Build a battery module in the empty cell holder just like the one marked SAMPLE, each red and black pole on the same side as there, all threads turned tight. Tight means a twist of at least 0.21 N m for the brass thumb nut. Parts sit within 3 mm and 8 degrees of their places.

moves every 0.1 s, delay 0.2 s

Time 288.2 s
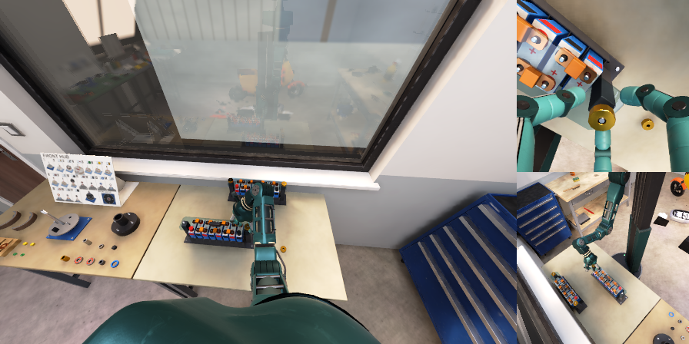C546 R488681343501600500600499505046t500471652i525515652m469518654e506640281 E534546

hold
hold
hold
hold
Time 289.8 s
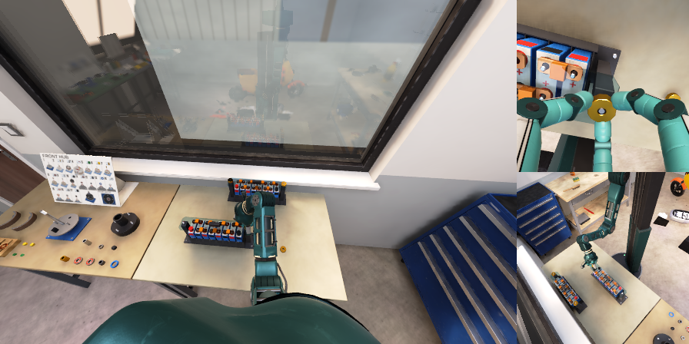C546 R490681340500600499591499460022t500480651i516509651m483510651e506644272 E534546

R499499501500520500500t500524486i472484480m529482478
R499499501500520500500m529482478
R499498501501519500500m529482478
R499498501501519500500m529482478
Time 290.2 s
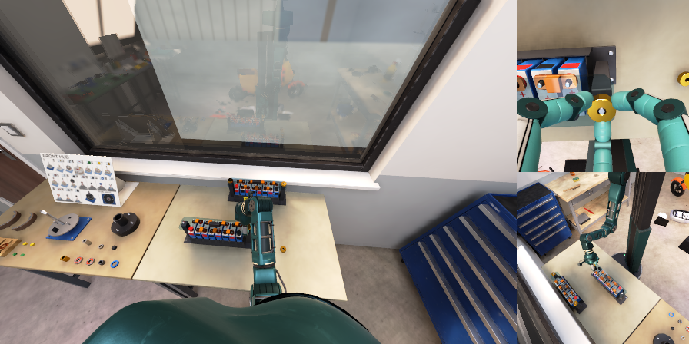C546 R490681340500600499575500434022t500480651i516509651m483510651e505646268 E534546

R499498501500520499500
R499498501500520499500
R499498501501518500500m529482478
R499498501501511500500m529482478
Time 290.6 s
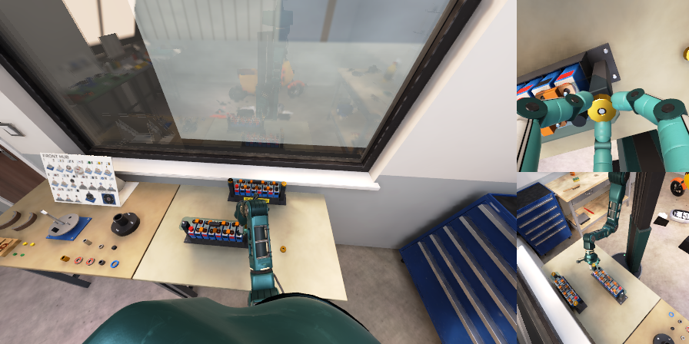C546 R490681340500600499552499415022t500480651i516509651m483510651e504647265 E534546

Rm529482478
Rm529482479
Rm529482479
Rm529482479
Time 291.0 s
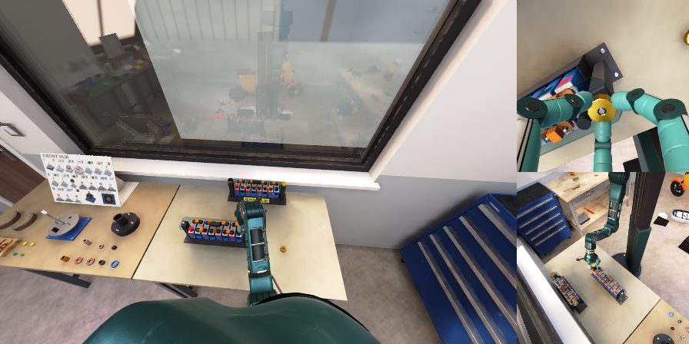C546 R489681340500600500540500408022t500480651i516509651m483510651e504647263 E534546

Ri473483480m529481478
Ri473483480m529481478
Ri473483481m528481479
Rt500518490i479487486m522485485
Rt500506497i492495496m508495496
Rt500499500i501500500m499500500
Rt500499500
Rt500499500i501501500m499501500
Rt500498500i501501500m499501500
hold
Rt500499500i500500499m500500499
